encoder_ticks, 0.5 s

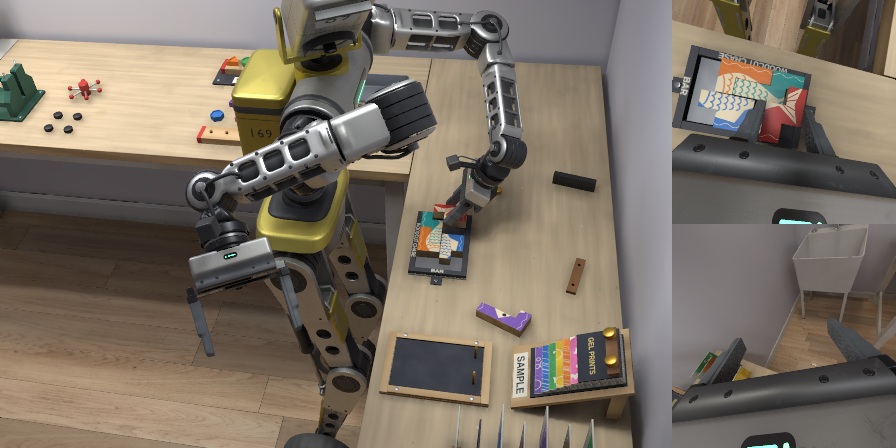R joints 134 19 58 133 112 89 -108, 83 -615 435, 45 -77 -46, -87 -50 -2, 110. L joints 80 22 -111 96 -70 76 -111, 290 60 58, -53 -1 -85, -2 100 0, 48. Torso joints 474. Base. Camera 380 -1206 1250, -20 69 -69, 98 21 -7
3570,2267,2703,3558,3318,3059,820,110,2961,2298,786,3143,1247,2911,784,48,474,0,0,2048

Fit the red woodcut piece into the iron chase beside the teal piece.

3570,2267,2703,3558,3318,3059,820,110,2949,2293,782,3131,1239,2903,779,38,474,0,0,2048
